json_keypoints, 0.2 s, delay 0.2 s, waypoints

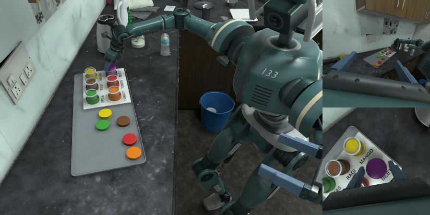R 456 -620 933, 28 -32 -91, -75 -67 0, 69. L 346 316 1240, 47 -88 -7, -88 -45 -16, 110. Base. Camera 682 512 1652, -30 -68 -67, -91 42 -1
{"right": {"points": [422.1, -582.6, 1041.9, 489.0, -591.0, 933.2, 422.9, -650.0, 933.1]}, "left": {"points": [290.0, 421.9, 1248.2, 288.9, 286.8, 1229.2, 403.0, 345.4, 1250.5]}, "base": [0.0, 0.0, 0.000]}

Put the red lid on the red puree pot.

{"right": {"points": [418.2, -574.3, 1056.4, 485.0, -582.5, 947.6, 418.9, -641.5, 947.5]}, "left": {"points": [289.9, 422.0, 1248.3, 288.9, 286.9, 1229.3, 402.9, 345.5, 1250.6]}, "base": [-0.1, 0.0, 0.000]}
